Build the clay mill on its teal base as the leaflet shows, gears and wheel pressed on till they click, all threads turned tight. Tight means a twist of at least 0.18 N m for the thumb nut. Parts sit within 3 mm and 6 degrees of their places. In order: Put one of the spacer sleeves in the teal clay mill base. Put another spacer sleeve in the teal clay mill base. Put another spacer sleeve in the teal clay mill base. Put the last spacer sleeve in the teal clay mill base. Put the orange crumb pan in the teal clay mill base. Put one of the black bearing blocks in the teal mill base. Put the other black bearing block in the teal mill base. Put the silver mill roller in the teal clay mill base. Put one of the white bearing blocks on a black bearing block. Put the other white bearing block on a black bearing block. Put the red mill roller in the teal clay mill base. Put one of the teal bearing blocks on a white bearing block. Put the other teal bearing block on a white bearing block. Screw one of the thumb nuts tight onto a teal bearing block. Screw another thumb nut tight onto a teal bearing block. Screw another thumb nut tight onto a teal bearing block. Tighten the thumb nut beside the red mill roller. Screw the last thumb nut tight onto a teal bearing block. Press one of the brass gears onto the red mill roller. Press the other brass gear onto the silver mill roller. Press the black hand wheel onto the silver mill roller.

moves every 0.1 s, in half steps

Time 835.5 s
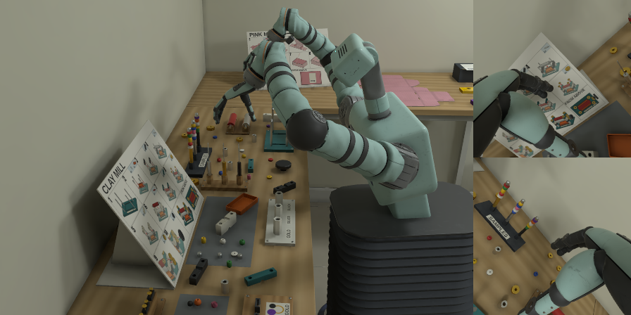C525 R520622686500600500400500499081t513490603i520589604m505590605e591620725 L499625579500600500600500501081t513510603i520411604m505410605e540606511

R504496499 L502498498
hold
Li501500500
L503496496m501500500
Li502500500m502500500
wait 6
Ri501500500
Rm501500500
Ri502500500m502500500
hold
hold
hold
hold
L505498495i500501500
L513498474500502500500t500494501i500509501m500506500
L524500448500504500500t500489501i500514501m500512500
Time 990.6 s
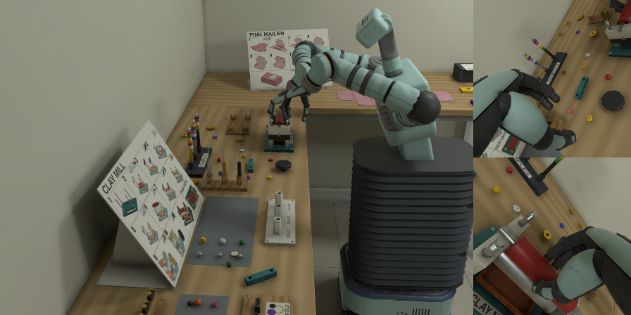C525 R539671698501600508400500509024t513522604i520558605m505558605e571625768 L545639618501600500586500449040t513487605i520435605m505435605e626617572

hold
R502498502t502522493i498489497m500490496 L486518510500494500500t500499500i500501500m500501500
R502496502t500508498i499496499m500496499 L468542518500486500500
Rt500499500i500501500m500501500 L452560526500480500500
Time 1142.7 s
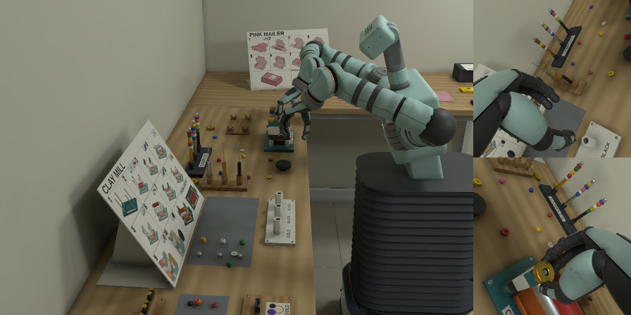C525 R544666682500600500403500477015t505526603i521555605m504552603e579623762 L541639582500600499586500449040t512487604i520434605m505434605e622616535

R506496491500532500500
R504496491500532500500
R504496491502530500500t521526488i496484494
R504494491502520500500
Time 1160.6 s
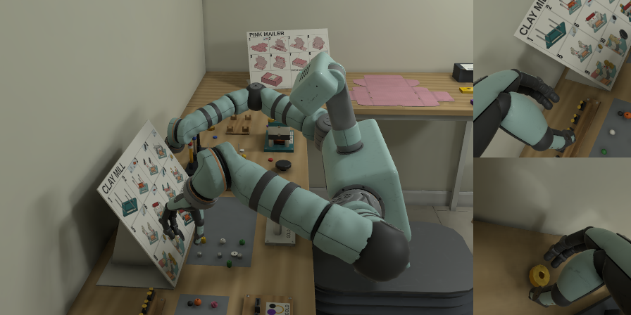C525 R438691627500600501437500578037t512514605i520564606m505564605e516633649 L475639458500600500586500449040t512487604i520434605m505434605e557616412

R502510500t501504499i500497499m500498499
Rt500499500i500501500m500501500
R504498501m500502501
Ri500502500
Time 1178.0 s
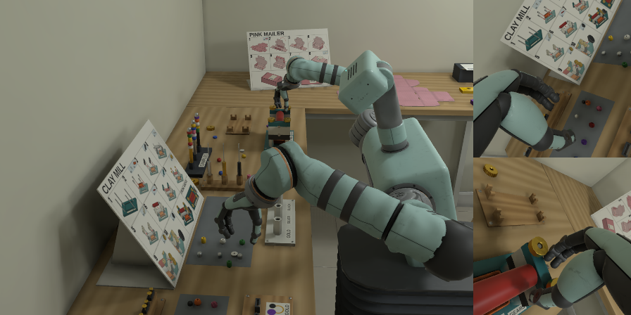C525 R542665711501600500459500591038t512513605i520564605m506565606e622633668 L502639458500600500586500450040t512487604i520434605m505434605e583616412

R564496475t502503500e556524482
R585496522m500493498e555528480
R549496552m499490498e511512496
R497496560i498492499e469492513
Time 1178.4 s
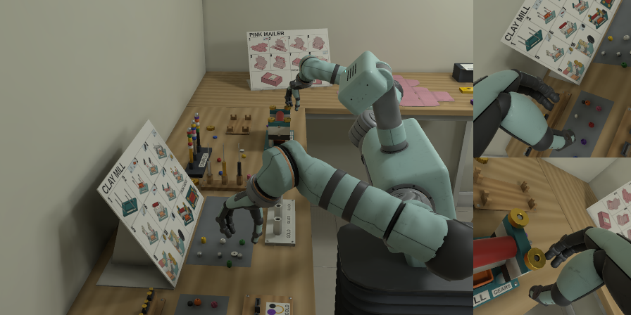C525 R553665717500600500459500591036t513515605i520565605m505563605e631637665 L503638458500600500586500450040t512487604i520434605m505434605e584617412

R442496526m500499500e441476521
R421498477i500499500m500501500e442472518
R454498442e483490505
R508498436t509509500i500501500
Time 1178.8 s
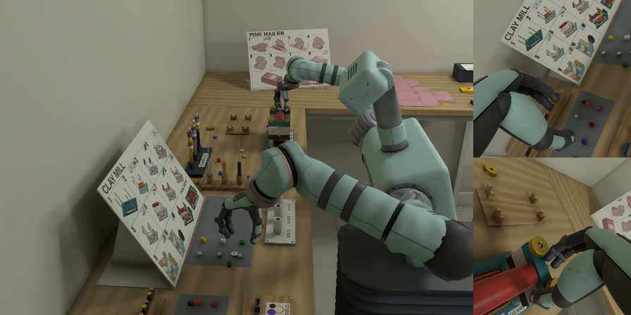C525 R542665711501600500459500591037t512513605i520563605m505563605e622633668 L502639458500600500586500450040t512487604i520434605m505434605e583616412

R562496475t503503500
R585494522t500501500
R552498557e511514496
R502498564i498492500m498492499e467498514
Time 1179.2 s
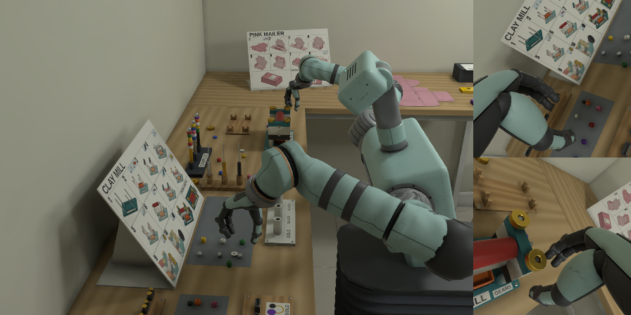C525 R553665717500600499459500591037t513515604i520565605m506565605e631637666 L503639458500600500586500450040t512487604i520434605m505434605e584616412

R444496526m500498500e441482521
R418496481i500499500
R447496457t504502500
R491496462t512510501
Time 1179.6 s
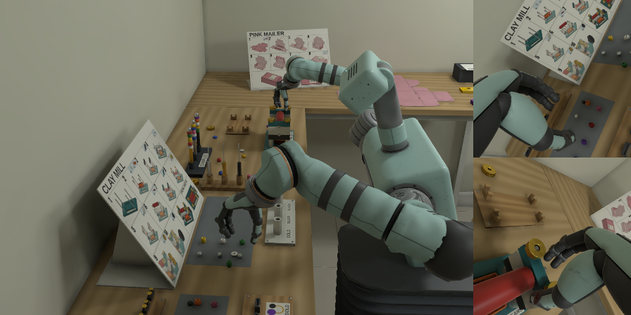C525 R541665713501600500459500591038t511513604i520563605m506563605e621633669 L502639458500600500586500450040t512487604i520434605m505434605e583616412

R529496487t504504500
R547496509t501501500
R534498513t499500500
hold
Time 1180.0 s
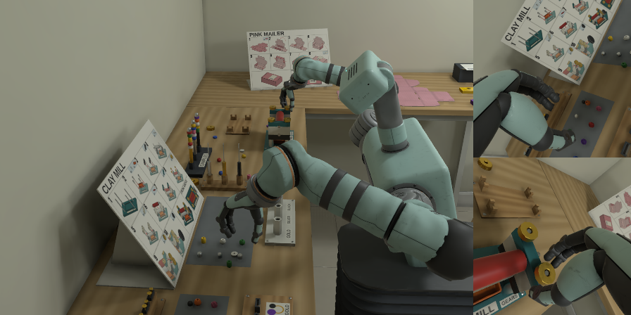C525 R548665714500600500459500591036t513515605i520564605m506563605e627635667 L503639458500600500586500450040t512487604i520434605m505434605e584616412

hold
R500496498
hold
hold
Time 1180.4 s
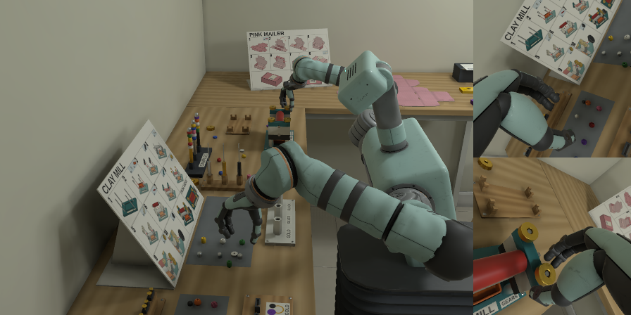C525 R548665714500600500459500591036t513515605i520564605m506563605e627635667 L502639458500600500586500450040t512487604i520434605m505434605e584616412

R502496500502498500500
R500496500502492500500
R500496498500488500500e498508502
R500496498500498500500
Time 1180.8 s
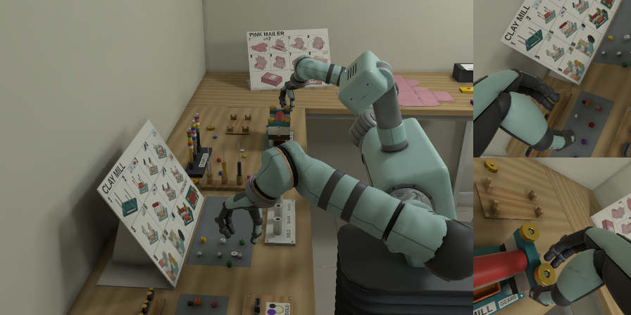C525 R548665714500600500454500589036t513515605i520564605m506563605e627636667 L502639458500600500586500450040t512487604i520434605m505434605e584616412

R502496498500510500500
hold
hold
hold
Rt500506500i500495500m500494500
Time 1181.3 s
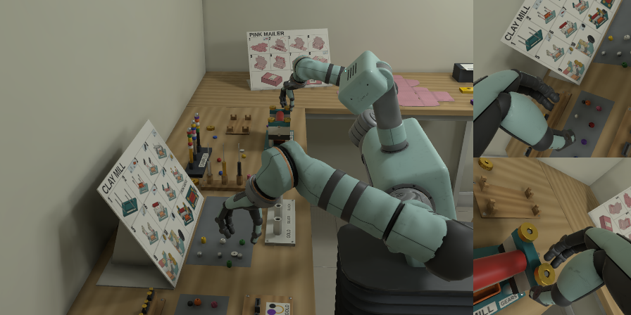C525 R548665714500600500458500591035t513515605i520563605m506563605e627636667 L502639458500600500586500450040t512487604i520434605m505434605e584616412

Rt500511500i500489500m500489500
Rt500503500i500499500m500499500
Rt501512497i499495499m499495498
Rt502519494i499492498m499492496
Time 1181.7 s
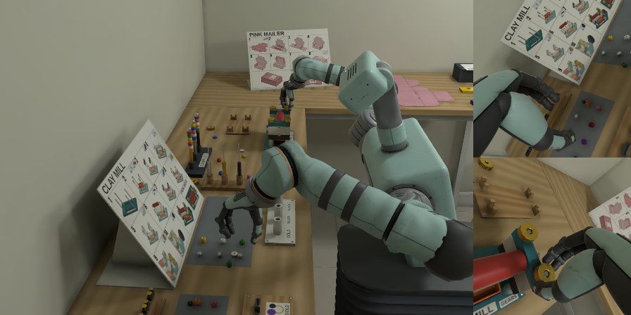C525 R548665714500600500458500591022t513523604i520557605m505557605e627636667 L502639458500600500586500450040t512487604i520434605m505434605e584616412

Rt502523492i499489497m499489496
Rt502524491i499490497m500489496
hold
R500496500t503525491i498489497m500488496
hold
Rt503525490
R502498500500514500500
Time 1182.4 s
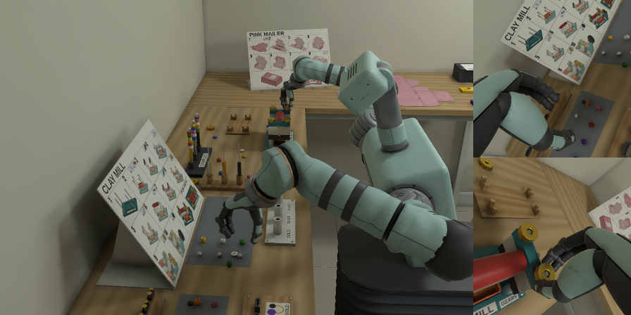C525 R548665714500600500460500591019t512523604i520555605m505556605e626636667 L502639458500600500586500450040t512487604i520434605m505434605e584616412

R502498500500536500500
R502498500500550500500e472478507
R502498500500554500500
R502498500500556500500
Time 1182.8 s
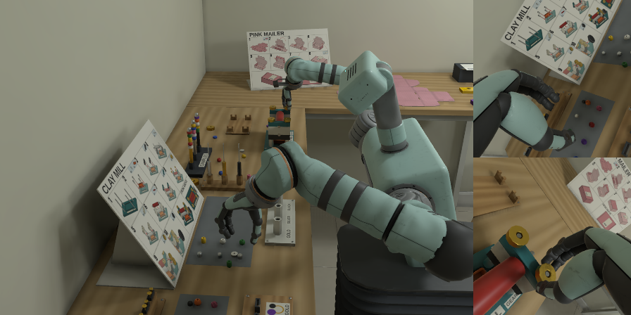C525 R547665714500600500495500600019t509524604i520554605m505557605e621631668 L502639457500600500586500450040t512487604i520434605m505434605e584616412

R502498500500556500500t508525490m499487494
R504496501502544500500
hold
R504496499500506500500
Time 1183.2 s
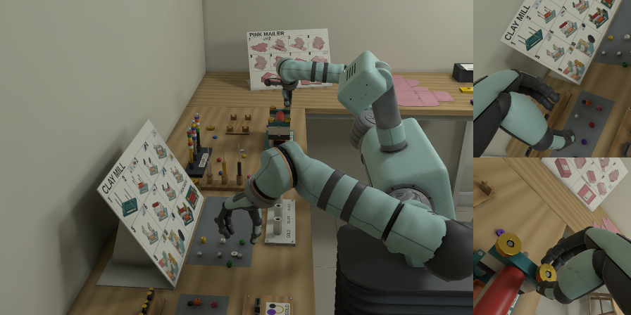C525 R547665714500600501520499598019t509524604i520554605m505557605e615627669 L502639458500600500586500450040t512487604i520434605m505434605e584616412

Rt510525490
hold
R504496499500506500500t510528488i498488496m500485494
R504498501500518500500t510528488
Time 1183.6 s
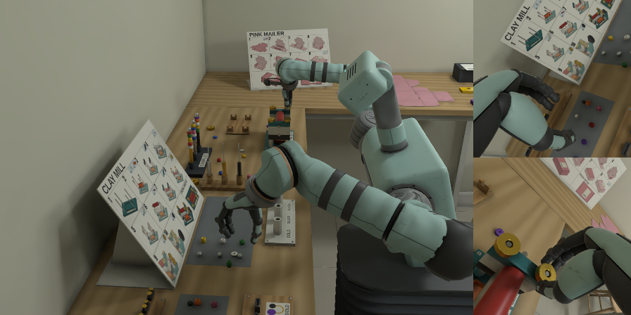C525 R547665714500600501523499597019t510524604i521554605m506556605e615627669 L502639458500600500586500450040t512487604i520434605m505434605e584616412

R504498501500528500500
R502496500500532500500
R502498500500530500500
R502498498500528500500t511529487
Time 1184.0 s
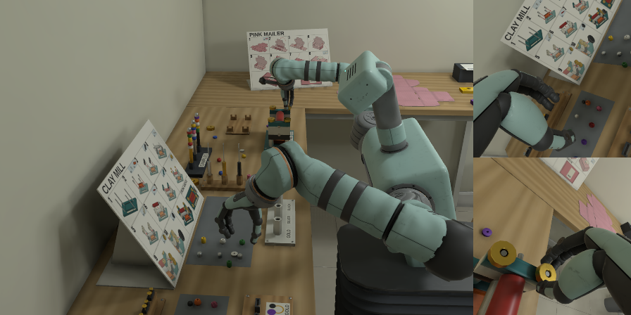C525 R547665714500600500544499590019t509524604i521554605m506557605e610625670 L502639458500600500586500450040t512487604i520434605m505434605e584616412

R504496499500526500500
R502496500500526500500
R504498499500520500500t513529487i497488495m498484492
R504498499500510500500
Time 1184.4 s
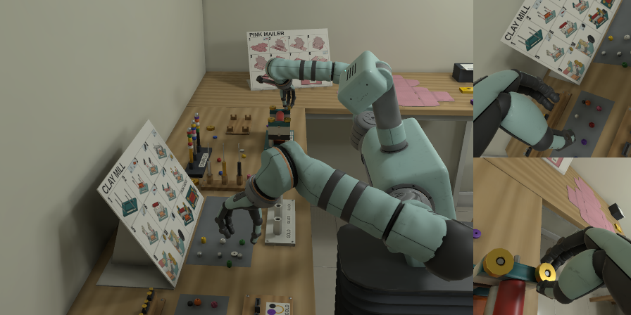C525 R548665714501600500557499582018t509524604i521555605m505556605e605624670 L502639458500600500586500450040t512487604i520434605m505434605e584616412

hold
R502496500t514529487i497487495m499486494
hold
Rt508515495i498493498m500493497
Rt499500500i499500500m501500500
R502494500t500499500i500501500m501501500
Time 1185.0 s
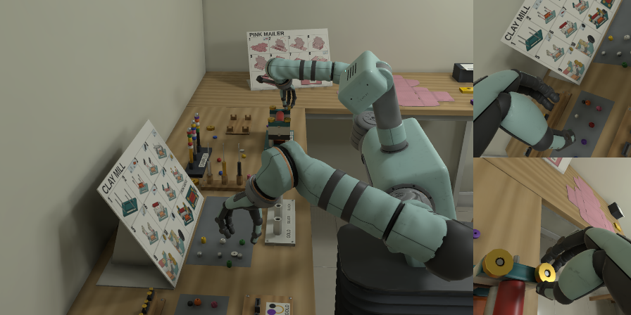C525 R548665714501600500558499582021t508523604i521556605m504557605e605624670 L502639458500600500586500450040t512487604i520434605m505434605e584616412

Rt501499500i500502500m500502500
R502494498t502499500i500502500m500502500
R502492498t501498500i500503500m500503500
R502488498t502490500i500508500m500508500
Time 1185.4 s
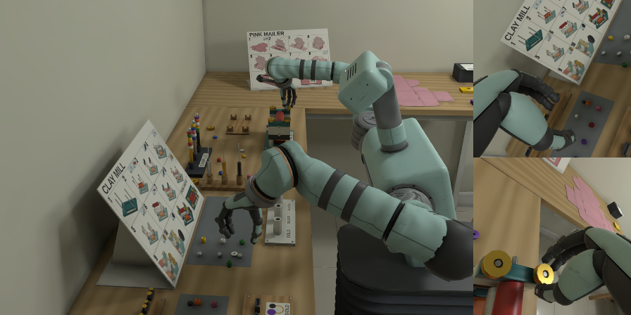C525 R548664714501600500558499581026t509520604i521559605m505560605e605624670 L502639458500600500586500450040t512487604i520434605m505434605e584616412

R500478498t503485500i500513500m501513500
R489466492500494502500t503489500i499510500m501510500
R467456480500484500500
R445460469500476500500
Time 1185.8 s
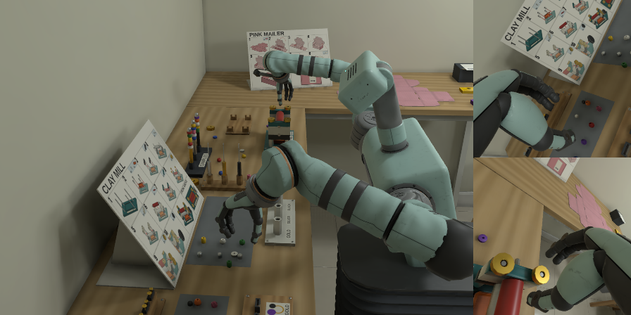C525 R542657711500600500551500586049t512508604i520570605m505571605e603623670 L503639458500600500586500450040t512487604i520434605m505434605e584616412

R428480460500474500500
R421498455500472500500m500500501
R419506452500470500500
R421512453500472500500
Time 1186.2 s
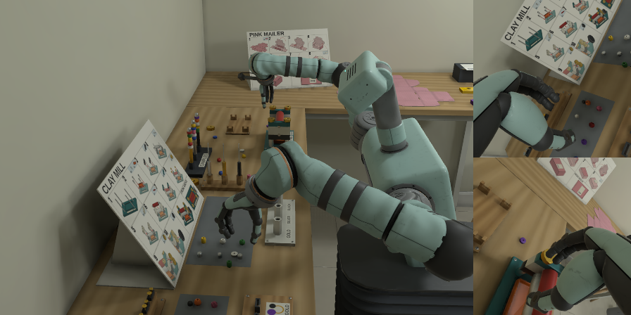C525 R525657702501600500532500595050t512508604i520570605m506571606e593623670 L502639458500600500586500450040t512487604i520434605m505434605e584616412

R421516455500472502500e447492490
R421518455500472502500
R423518455500472502500
R423524455500470502500
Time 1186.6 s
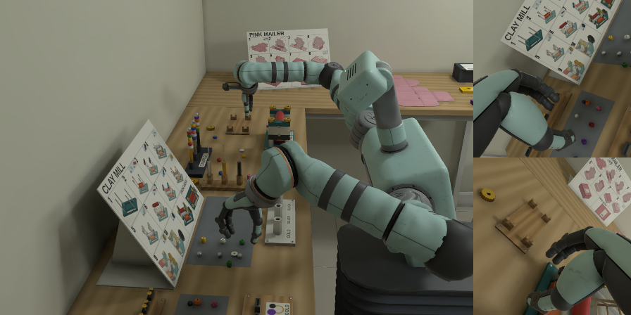C525 R507662692501600500511500599050t512508604i520570605m506571606e581621668 L502639458500600500586500450040t512487604i520434605m505434605e584616412

R423526457500470502500
R432524461500474502500
R447520468500480502500
R467512480500488502500
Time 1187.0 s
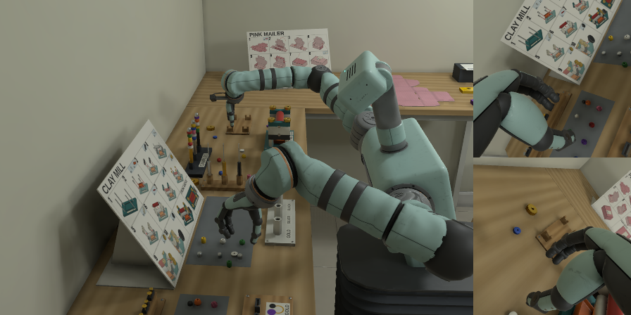C525 R493668684501600500493500600050t512508604i520570605m506571606e571623665 L502639458500600500586500450040t512487604i520434605m505434605e584616412

R487504492500494500500
hold
R504496501
hold
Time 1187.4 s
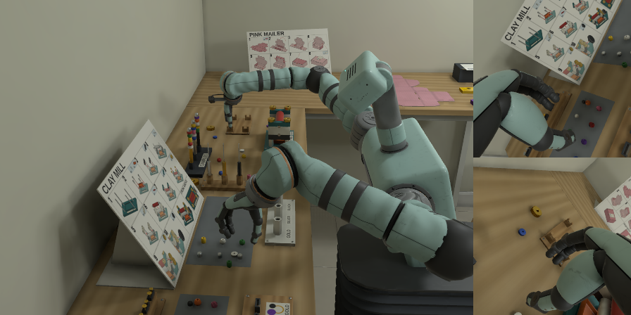C525 R492668684501600500491500600050t512508604i520570605m506571606e569623664 L502639458500600500586500450040t512487604i520434605m505434605e584616412

hold
hold
B500493500
B500482500
B500469500
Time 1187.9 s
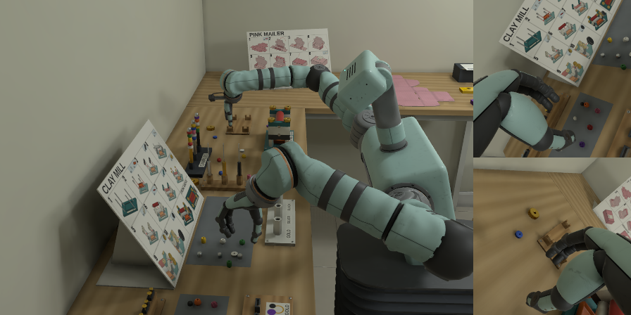C525 R492667688501600501491499600050t512508604i520570605m506571606e570623668 L503639461500600500586500450040t512487604i520434605m505434605e584616416

B500457500
B500448499
B500442499
B500439500
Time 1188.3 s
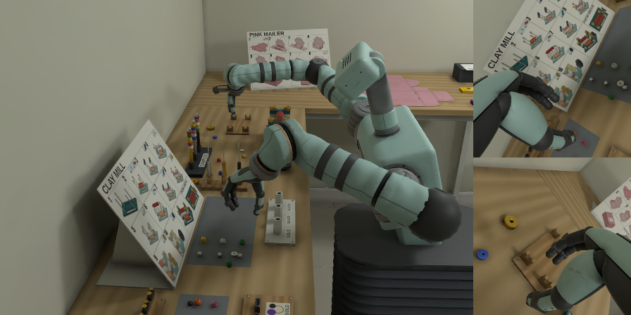C525 R495668713501600500492500600050t512508604i520570605m506571606e572624689 L505639486500600500586500449040t512487604i520434605m505434605e586616437

B500437500
B500439500
B501444499
B501452499
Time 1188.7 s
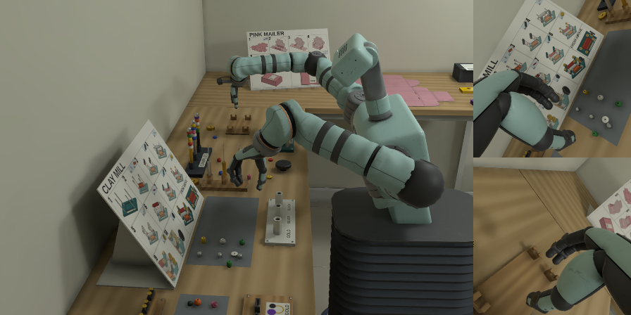C525 R497669739501600500492500600050t512508604i520570605m506571606e574623716 L507638513500600499586500449040t512487604i520434605m505434605e588616464

B500463500
B500474500
B500486500
hold
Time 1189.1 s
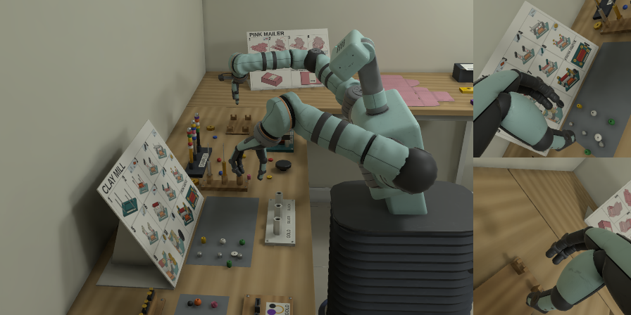C525 R498668749501600500492500600050t512508604i520570605m506571606e575623728 L508639522500600499586500449040t512487604i520434605m505434605e590616476

hold
hold
hold
hold
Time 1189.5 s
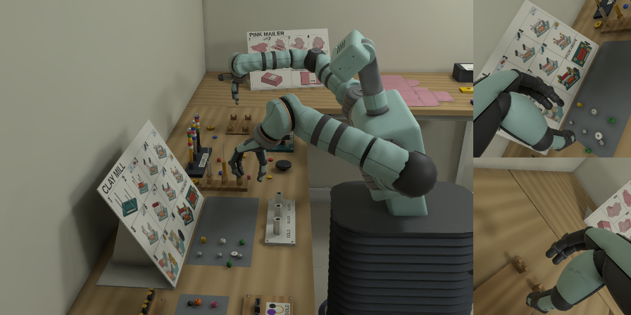C525 R498668748501600500492500600050t512508604i520570605m506571606e575623728 L508639521500600500586500449040t512487604i520434605m505434605e589616476

hold
hold
hold
R486506489500494500500
